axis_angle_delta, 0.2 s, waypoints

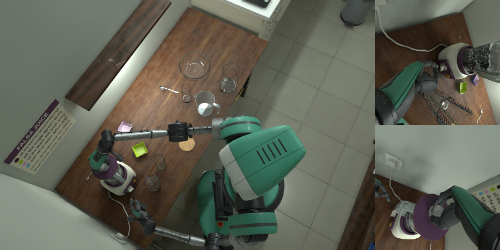R 687 -117 349, 1 0 -100, 75 66 1, 26, tips 15 22 124, 22 59 124, 5 67 124, -10 43 56, -22 42 51. L 547 6 149, -5 -95 -29, -67 -19 72, 0, tips 33 -78 94, 29 -110 122, 5 -40 64, -10 -38 59, -22 -37 55. Base. Camera 237 266 1794, 1 -37 -93, -100 6 -4

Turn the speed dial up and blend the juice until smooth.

right position: 0.2 -0.2 -2.0; rotation: -0.08 0.99 -0.13 1.2; gripper: 1.1; thumb: 0.4 3.8 -1.4; index: -0.2 -1.7 -0.7; middle: 0.0 -1.8 -0.6; ring: 0.0 0.0 0.0; little: 0.0 0.0 0.0
left position: 0.7 -1.7 -3.0; rotation: -0.38 0.92 0.08 6.5; thumb: 0.0 0.0 0.1; index: 0.0 0.0 0.0; middle: 0.0 0.0 0.0; ring: 0.0 0.0 0.0; little: 0.0 0.0 0.0
base: 0.0 0.0 0.0
